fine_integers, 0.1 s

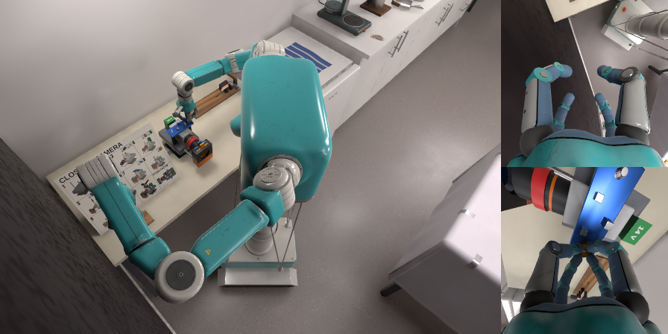R 367 -316 993, 4 -2 -100, 38 -92 4, 12, tips 0 -12 121, 14 0 122, 0 13 122, -14 0 121. L 441 300 1261, 0 0 -100, -29 -96 0, 53, tips 0 33 123, 33 0 123, 0 -33 123, -33 0 123. Base. Camera 136 676 2064, -4 -56 -83, -100 1 4
36715,-31613,99266,30513,6011,477,1201,0,-1210,12081,1355,0,12192,0,1330,12164,-1400,0,12125,44130,29988,126109,-31052,4677,49,5306,0,3307,12290,3267,0,12284,0,-3338,12316,-3298,0,12279,0,0,0

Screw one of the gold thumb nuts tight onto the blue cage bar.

36717,-31538,98846,30523,6008,497,2840,0,-2163,12326,2158,0,12337,0,2184,12310,-2152,0,12370,44204,29984,126088,-31052,4676,60,5297,0,3315,12288,3232,0,12291,0,-3330,12322,-3291,0,12284,1,3,0
